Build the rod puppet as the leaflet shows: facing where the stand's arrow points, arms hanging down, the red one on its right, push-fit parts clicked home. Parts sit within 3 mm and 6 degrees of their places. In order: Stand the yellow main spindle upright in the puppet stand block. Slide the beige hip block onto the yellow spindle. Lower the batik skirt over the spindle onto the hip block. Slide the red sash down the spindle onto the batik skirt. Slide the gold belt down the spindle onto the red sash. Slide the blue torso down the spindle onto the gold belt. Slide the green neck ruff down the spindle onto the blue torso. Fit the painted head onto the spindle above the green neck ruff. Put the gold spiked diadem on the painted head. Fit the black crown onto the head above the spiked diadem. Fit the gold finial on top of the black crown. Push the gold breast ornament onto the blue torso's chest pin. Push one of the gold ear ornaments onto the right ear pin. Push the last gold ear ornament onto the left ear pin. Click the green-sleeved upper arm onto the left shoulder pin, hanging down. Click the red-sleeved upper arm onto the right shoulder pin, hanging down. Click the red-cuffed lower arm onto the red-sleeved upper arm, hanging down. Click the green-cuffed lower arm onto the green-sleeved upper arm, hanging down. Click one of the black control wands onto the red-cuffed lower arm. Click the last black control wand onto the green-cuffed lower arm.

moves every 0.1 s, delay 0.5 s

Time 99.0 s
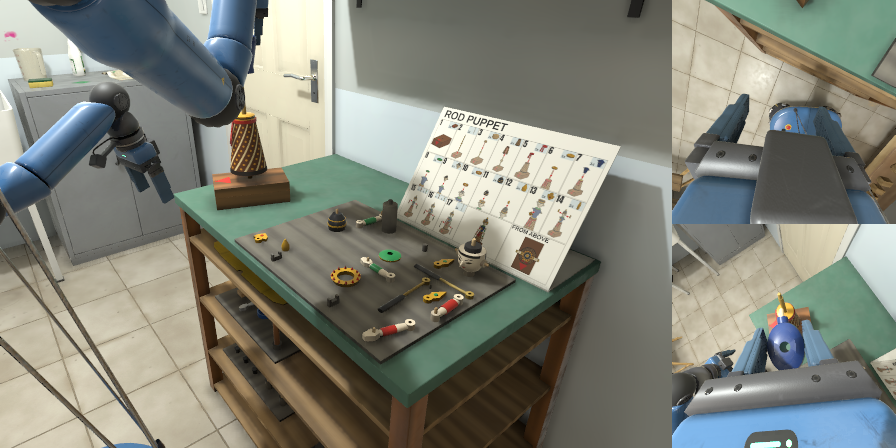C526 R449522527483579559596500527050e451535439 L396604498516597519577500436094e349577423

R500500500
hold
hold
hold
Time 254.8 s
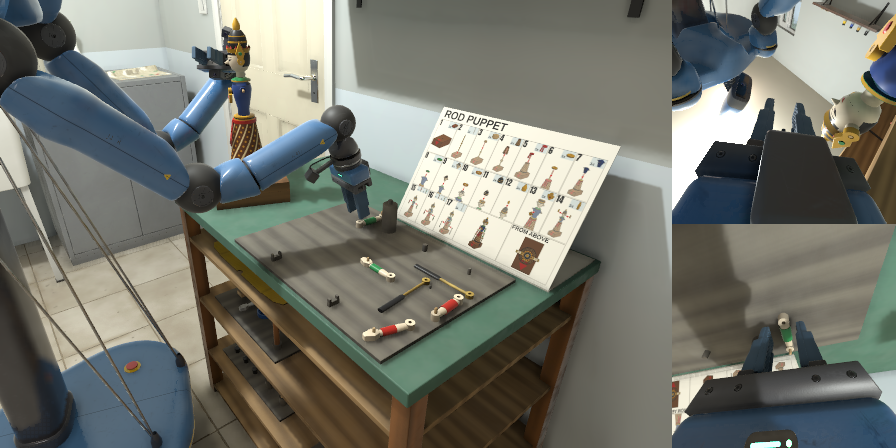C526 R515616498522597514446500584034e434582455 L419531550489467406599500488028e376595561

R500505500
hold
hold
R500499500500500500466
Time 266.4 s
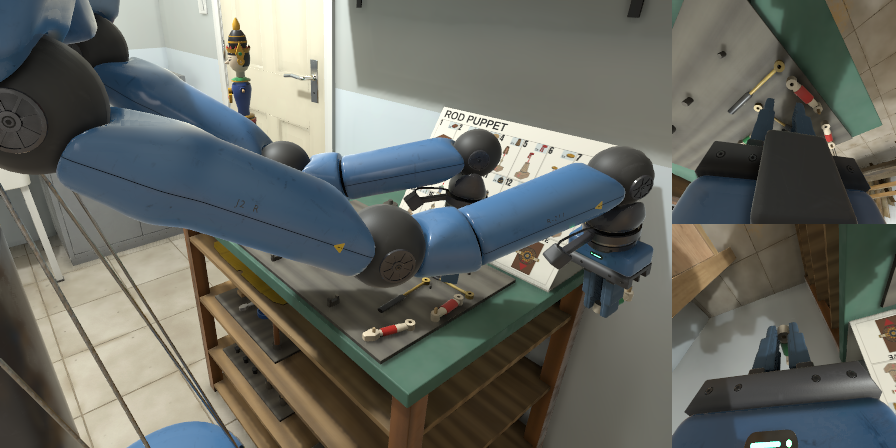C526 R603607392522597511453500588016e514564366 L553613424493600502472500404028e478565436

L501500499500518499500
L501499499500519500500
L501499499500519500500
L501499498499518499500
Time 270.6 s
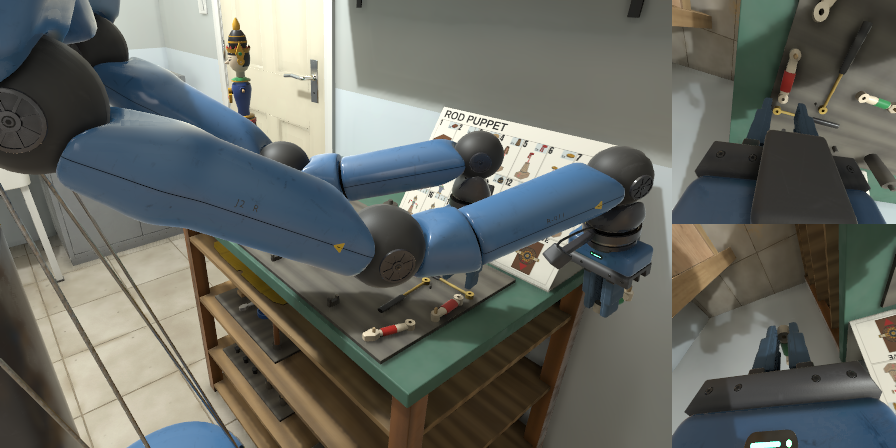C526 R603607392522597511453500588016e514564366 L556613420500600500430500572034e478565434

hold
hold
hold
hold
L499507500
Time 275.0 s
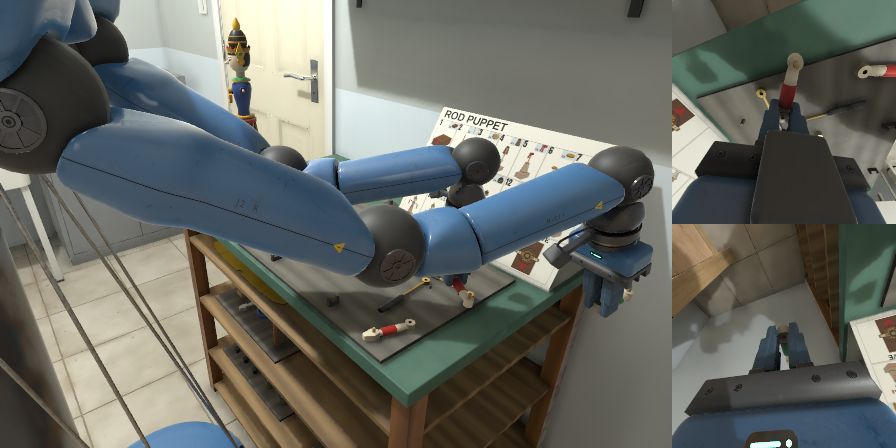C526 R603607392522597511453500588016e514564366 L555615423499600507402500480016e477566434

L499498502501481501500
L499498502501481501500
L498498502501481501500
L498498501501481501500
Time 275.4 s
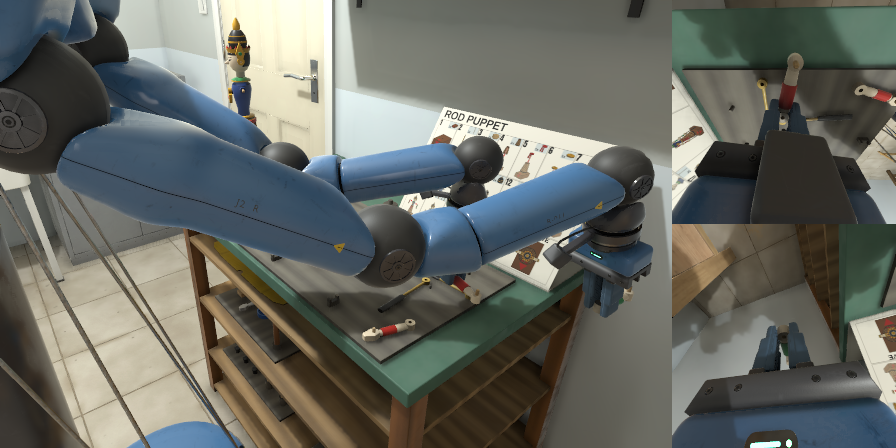C526 R603607392522597511453500588016e514564366 L554614424496600508412500453016e478565434

L498498501501482501500
L498498502501482501500
L498498502500481501500
L499498501500481501500
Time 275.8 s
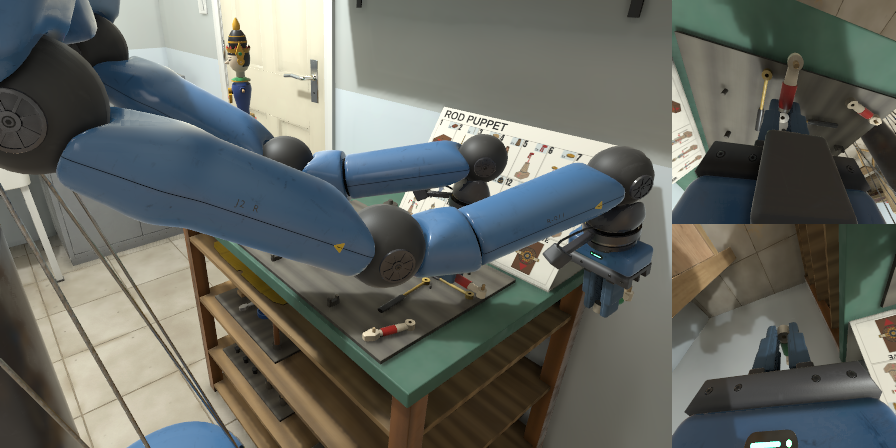C526 R603607392522597511453500588016e514564366 L554614425492599508427500432016e480563434

L499498501501482501500
L498497501500482501500
L498498501500481501500
L498499501500481502500
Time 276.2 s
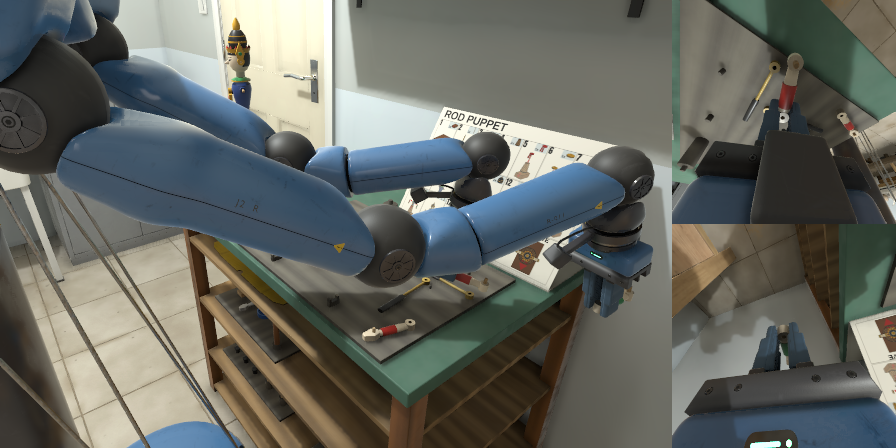C526 R603607392522597511453500588016e514564366 L553613426488599507452500412016e481561435

R499499500500501501500 L498498501500482502500
R497499502500504502500 L499498501500482501500
R494498504499508503500 L499498501500481501500
R491498506498513504500 L499498501500481501500
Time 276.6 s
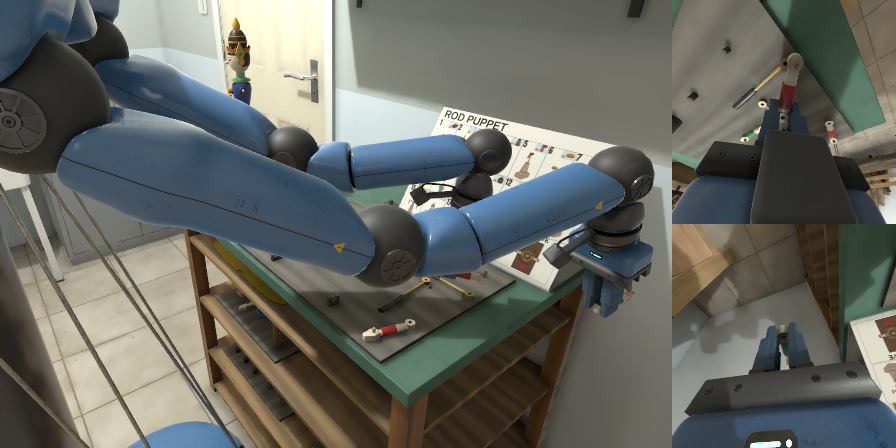C526 R603607392522597511453500588016e514564366 L552612426485599503480500402016e482559436

R489497507498516506500 L499498501499482501500
R487497508498517507500 L499498500499482502500
R487497508498517507500 L499499500499481502500
R488497509499518506500 L499499500499481502500
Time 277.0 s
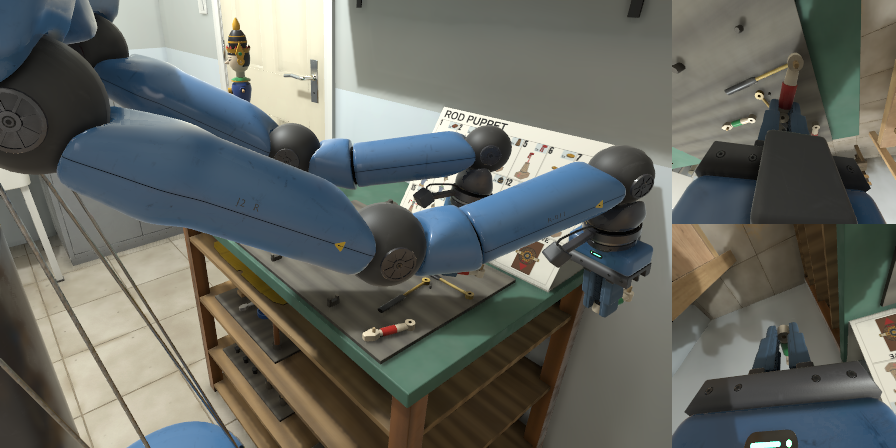C526 R603607392521597510456500590016e514563366 L552612427483598499509500400016e482558438

R488497509499518506500 L499499500499482502500
R487497509500517507500 L499499499498482502500
R487496509501517507500 L499499499498482502500
R487497509501517507500 L500499499498482502500
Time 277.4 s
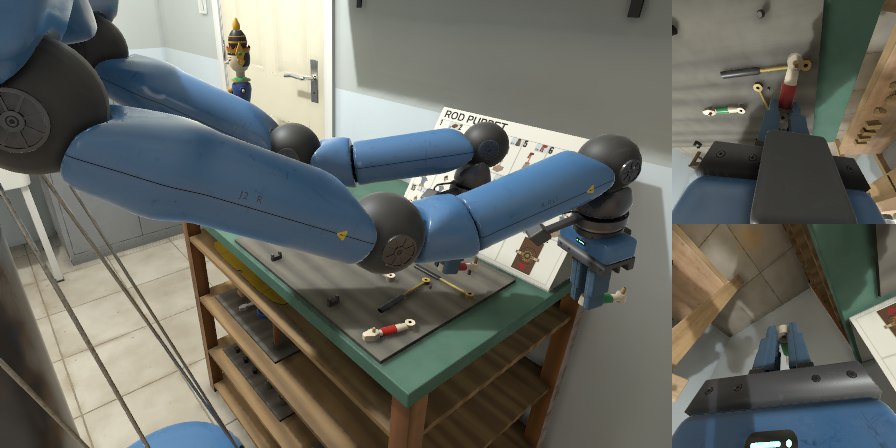C526 R598606395514599504477500597016e514561370 L551611427482598493537500407016e483558439

R487497510501517507500 L500499499498481502500
R487497511502517507500 L500499498497481502500
R488496511503518507500 L500500497496482502500
R488496511503517507500 L500500498496482502500
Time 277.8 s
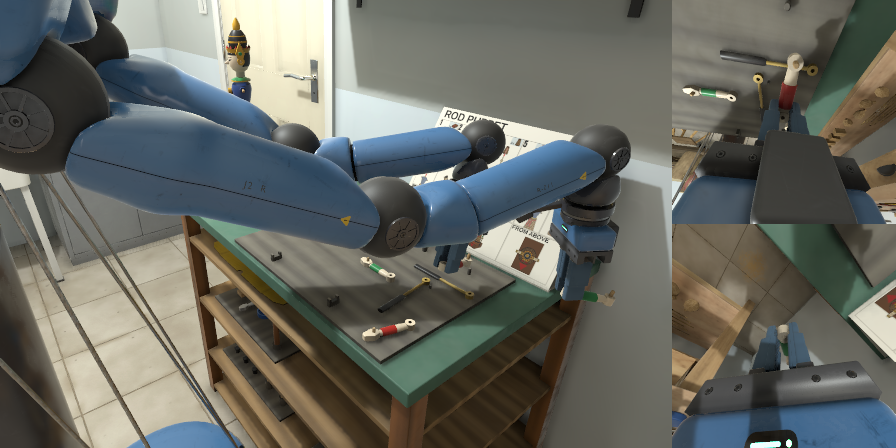C526 R593605399504600500505500600016e515557373 L551611427482597486562500421016e482560441

R488496511503517507500 L501499498497482502500
R489495512504517507500 L500499498496482502500
R490494513505516507500 L498498497495482501500
R491494514506516508500 L496495497493483501500
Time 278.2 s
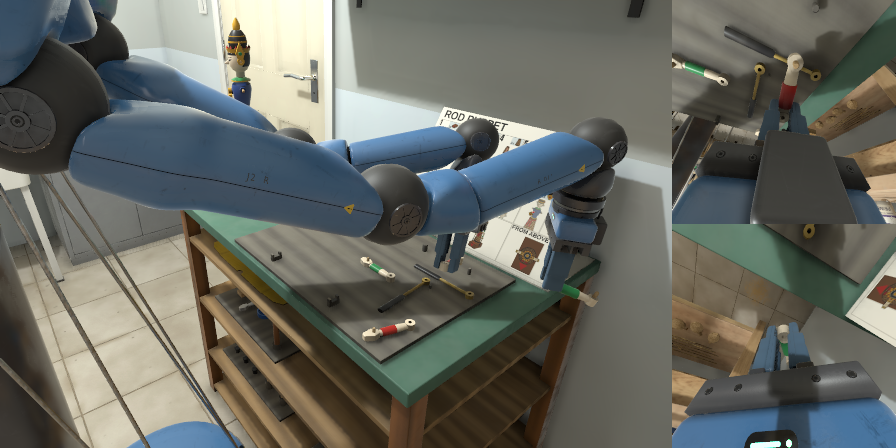C526 R587603404494600502531500595016e516554375 L551611426484596477582500443016e481562444

R491494515507516508500 L493493497492483501500
R492493516508516507500 L490491496491484501500
R493493516508516507500 L487489495489485501500
R493492517509515507500 L483485495487486501500
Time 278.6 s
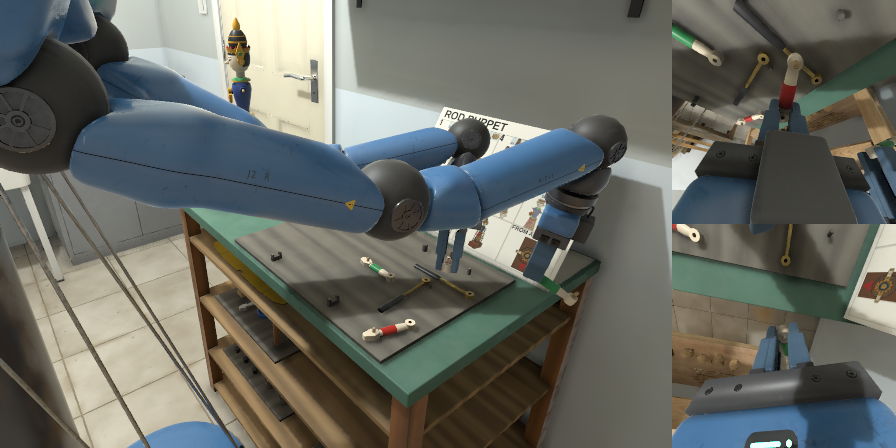C526 R582602409485598510555500583016e516553376 L551610425489594468595500468016e479566446

R491491517510514507500 L478482495486488500500
R487487516511513507500 L474479494484490498500
R483484515512513506500 L470475494483492498500
R478481513513512506500 L464470493482495498500
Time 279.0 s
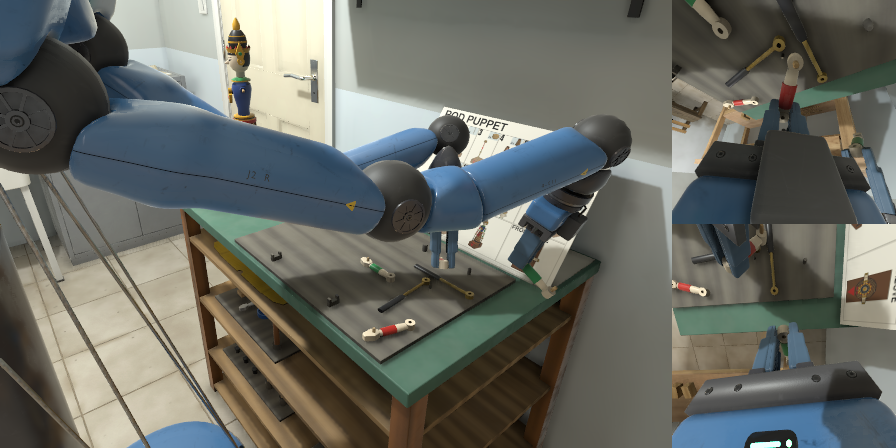C526 R578599416478594524574500567016e516554375 L548608424498589455600499493016e472575449

R474478510514511507500 L460467493482496497500
R469474508516510506500 L458466494483497496500
R464472507516509506500 L457466494483498496500
R461470505516507506500 L456465495484499497500
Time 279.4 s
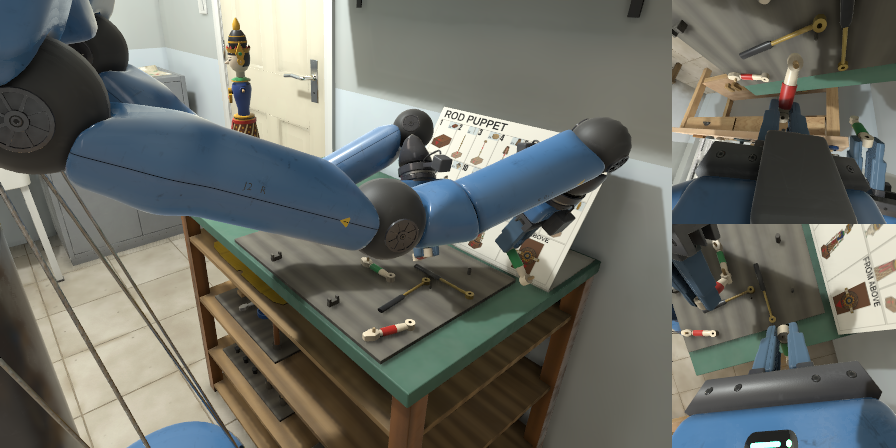C526 R575596422476588541586500551016e514560373 L541601422507580441599500511016e461587452

R460469503516506505500 L456465495484500497500
R467474502513505504500 L455465495485500497500
R477482501509503502500 L455465496486501497500
R488491500505501501500 L457466496487501496500
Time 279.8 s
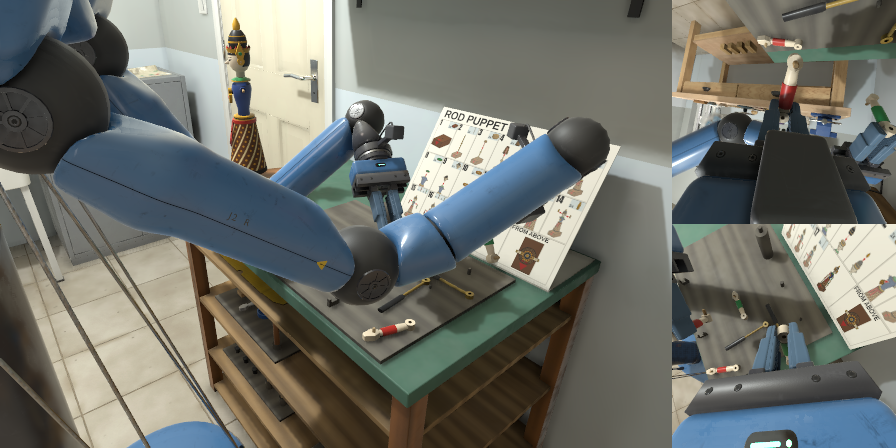C526 R563585428479573564595499532016e506574368 L522586419518559421598499521016e447597455

L461469497488501497500
L476482498492502498500
R501500500 L493494499
hold
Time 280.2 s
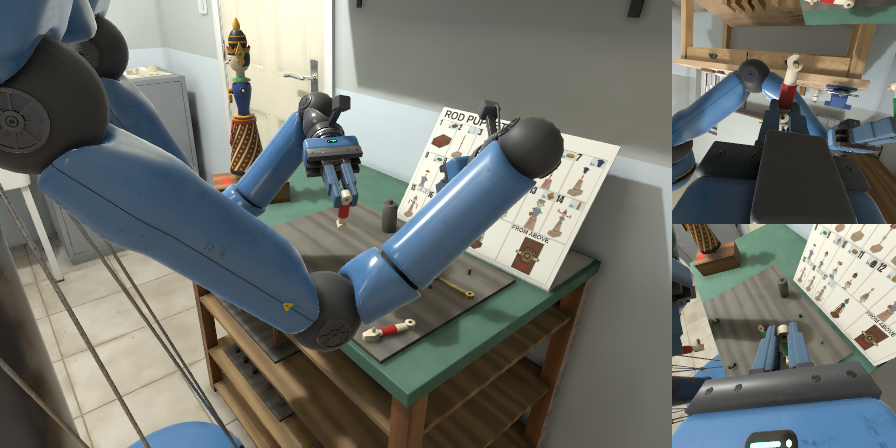C526 R547572430482556581598500522016e496586364 L502571417522538410597500524016e433603456

hold
hold
hold
L491493500498500499500
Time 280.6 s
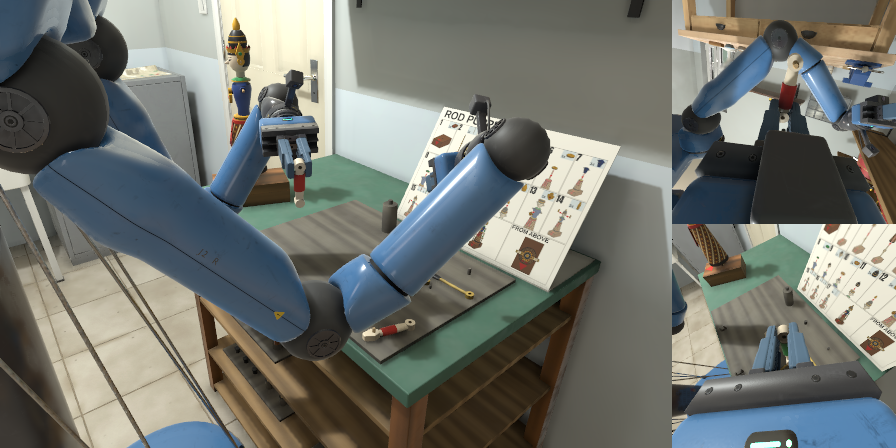C526 R544570430482552583598500521016e494588363 L486559416522523405597500523016e424606455

L484488499496500499500
L488491499
hold
L500499500499500500500
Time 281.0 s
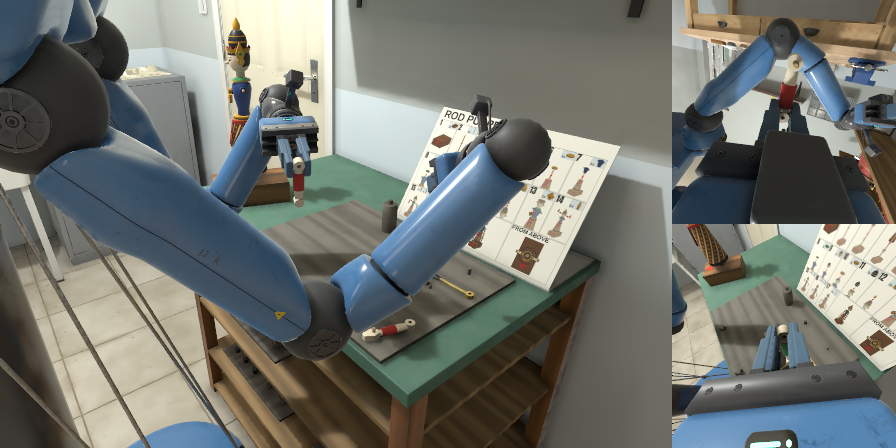C526 R544570430482552583598500521016e494588363 L487558416521522405598500522016e425606456

hold
hold
hold
B500503500
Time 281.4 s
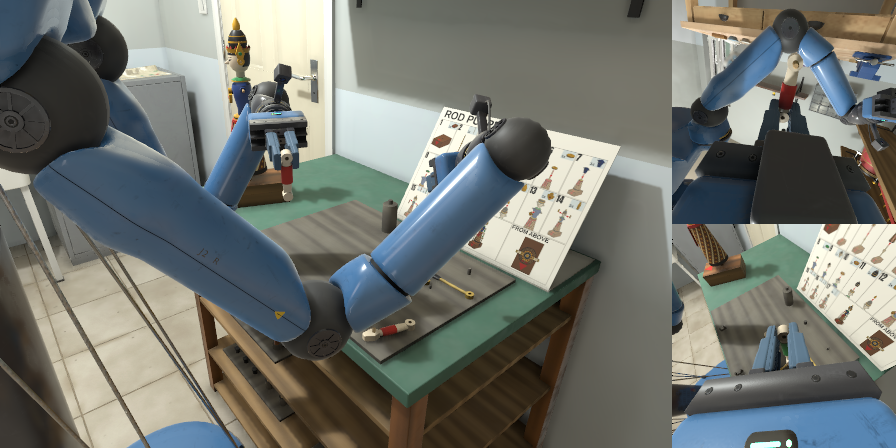C526 R544570430482552583598500521016e494588363 L482555416522518404598500522016e422607455

B498508500
B495514500
B493520500
B492526500
B491530500
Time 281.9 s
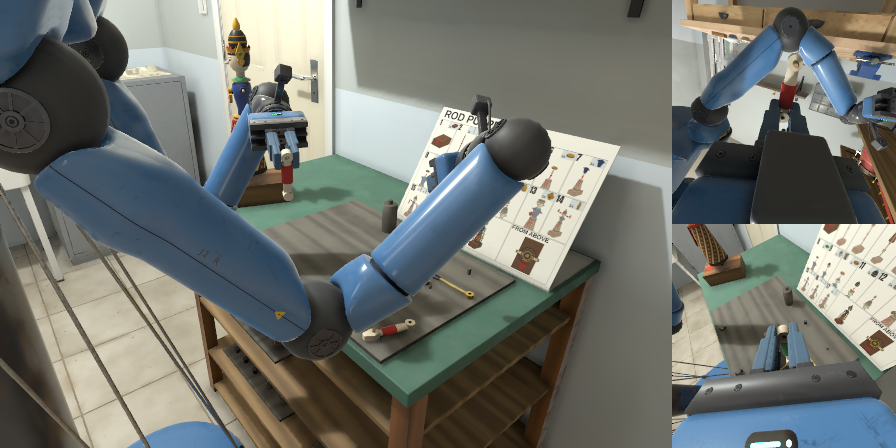C526 R544570430482552583598500521016e494588363 L482555416522518404598500522016e422607455

B489535500
B487540500
B486543501
B485546501
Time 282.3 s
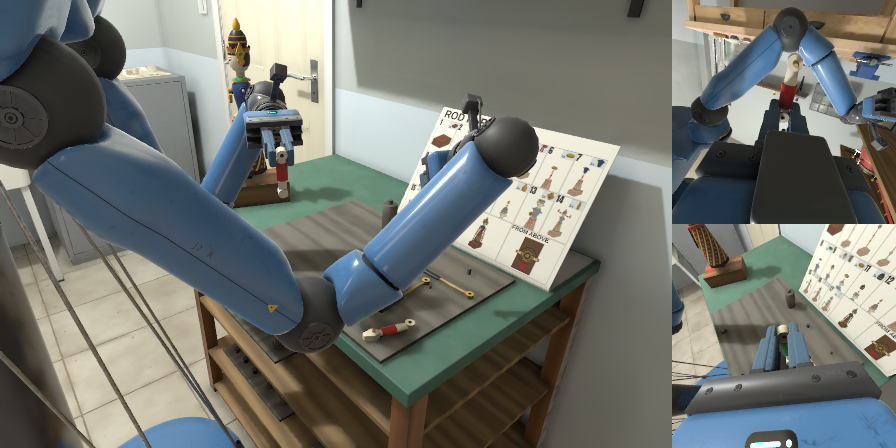C526 R541570434482552583598500521016e490588368 L479555420522518404598500522016e419607460

B484550500
B483553500
B482554500
B482555500
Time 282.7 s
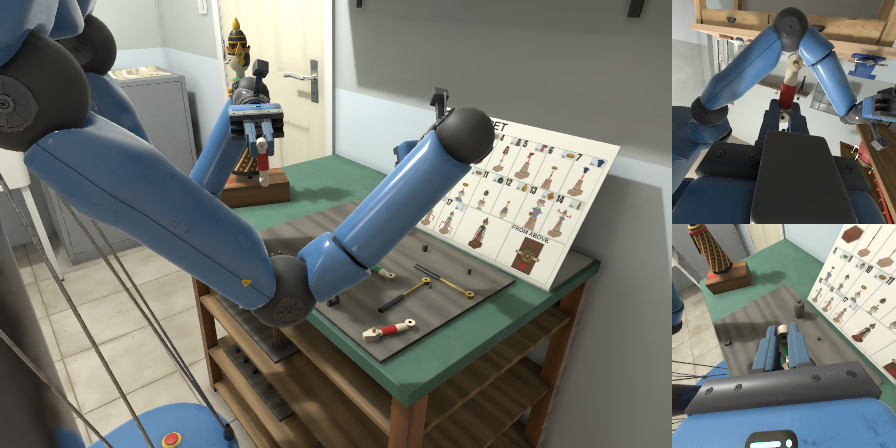C526 R531570447482552583598500521016e480588381 L469555433522518404598500522016e409607473

B482556500
B482556500
B482555501
B483553501
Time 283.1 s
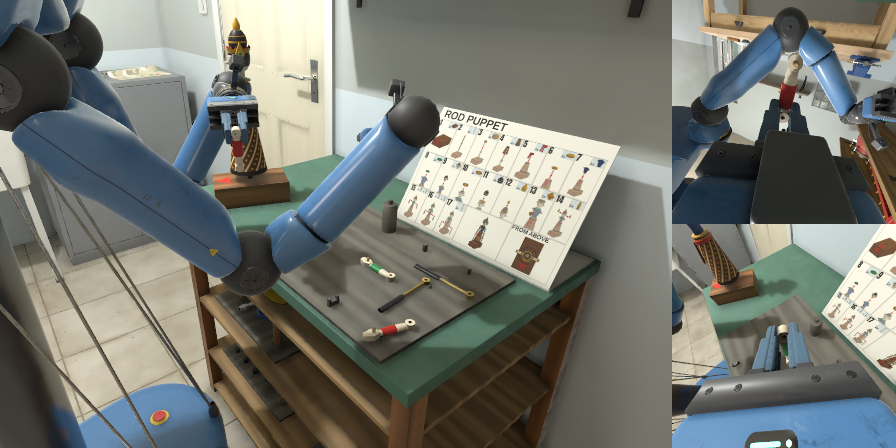C526 R517570466482552583598500521016e466588399 L455555452522518404598500522016e395607491

B483552500
B484549500
B485547500
B487543500
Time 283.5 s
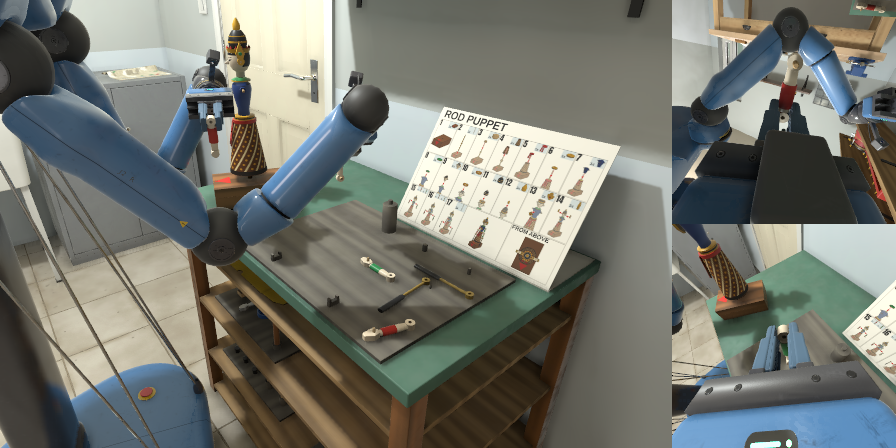C526 R501570487482552583598500521016e450588420 L439555472522518404598500522016e379607512

B488539500
B489534500
B490529500
B492524500
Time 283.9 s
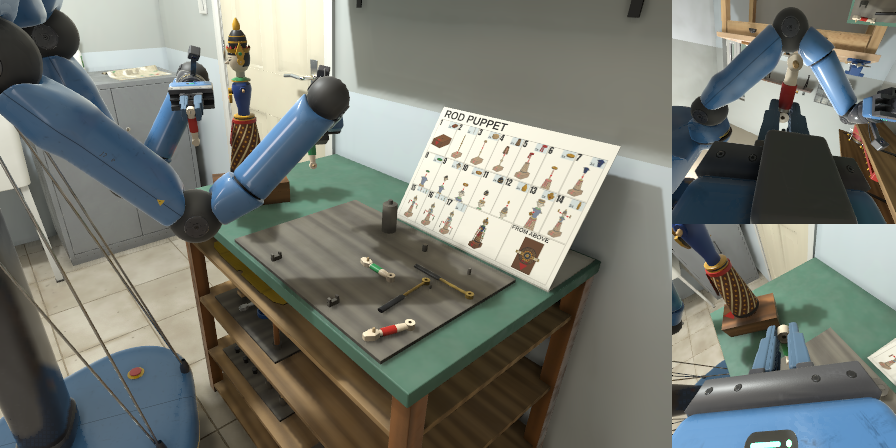C526 R486570506482552583598500521016e435588439 L424555492522517404597500522016e364607531

B494519500
B496514500
B497508500
hold
